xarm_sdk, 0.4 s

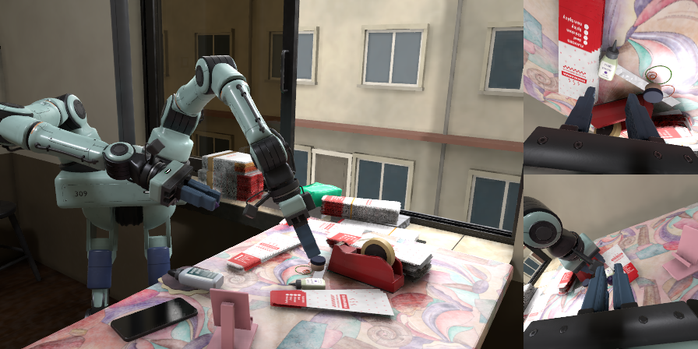R 527 236 199, 44 85 -29, 81 -51 -28, 13. L 538 448 88, 17 41 -90, -98 11 -14, 45. Camera 1456 184 485, -96 16 -24, 16 99 2
right.set_servo_cartesian([527.3, 236.5, 198.7, -135.5, -66.2, 15.9])
right.set_gripper_position(115)
left.set_servo_cartesian([538.1, 448.4, 88.0, -171.1, 24.7, -92.6])
left.set_gripper_position(411)

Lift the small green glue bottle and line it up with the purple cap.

right.set_servo_cartesian([524.4, 222.5, 223.1, -120.6, -68.6, 4.7])
right.set_gripper_position(0)
left.set_servo_cartesian([555.2, 448.6, 72.0, -173.4, 29.8, -97.9])
